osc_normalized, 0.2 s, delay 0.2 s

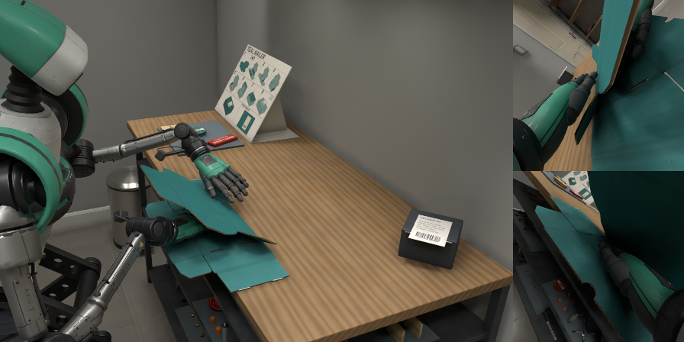R 391 82 734, 20 28 -94, 64 68 35, 30, tips 55 104 74, 27 144 97, 4 154 101, -17 145 97, -40 123 85. L 489 229 779, 27 -18 -94, -38 88 -28, 28, tips 53 -105 74, 27 -143 97, 4 -153 102, -18 -145 97, -40 -123 85. Base. Camera 353 -1024 1452, 17 89 -42, 98 -18 1

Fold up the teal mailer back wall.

[0.000, 0.000, 0.000, 0.000, 0.000, 0.000, 0.72, 0.000, 0.000, 0.000, -0.002, 0.007, -0.012, 0.000, 0.000, 0.000, 0.000, 0.000, 0.000, 0.000, 0.000, 0.000, 0.000, 0.000, 0.000, 0.000, 0.000, 0.000, 0.01, -0.010, -0.011, 0.001, 0.000, 0.000, 0.000, 0.000, 0.000, 0.000, 0.000, 0.000, 0.000, 0.000, 0.000, 0.000, 0.000, 0.000, 0.000]
